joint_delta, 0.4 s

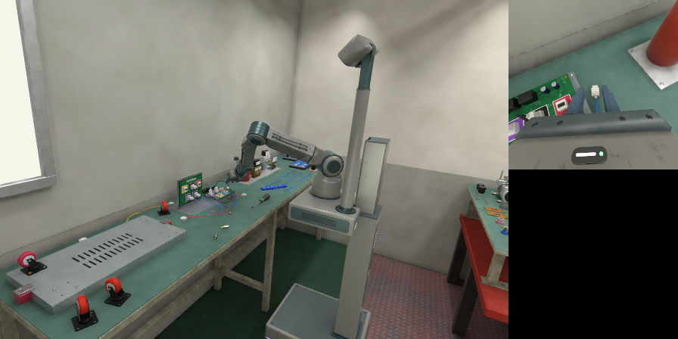R joints -37 66 -51 109 -31 -26 -99, 690 -62 56, 68 -27 -69, -38 -93 -1, 33. Torso joints 604. Base. Camera -297 1441 658, 46 -84 -28, -87 -49 6

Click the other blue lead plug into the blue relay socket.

R495509498500511497500500 B500500500
